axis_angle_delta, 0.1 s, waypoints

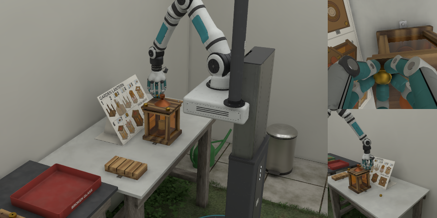R 507 -194 224, 0 0 -100, -50 87 0, 21, tips 0 -18 147, 17 -6 147, 12 15 147, -11 15 147, -18 -6 147. Base. Camera -486 1676 1073, 41 -81 -41, -89 -45 -1

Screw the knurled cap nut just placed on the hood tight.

position: 0.0 0.0 0.0; rotation: 0.00 0.00 -1.00 26.5; gripper: 0.6; thumb: 0.0 0.7 -0.4; index: -0.8 0.3 -0.5; middle: -0.6 -0.6 -0.5; ring: 0.5 -0.7 -0.5; little: 0.8 0.3 -0.5
base: 0.0 0.0 0.0
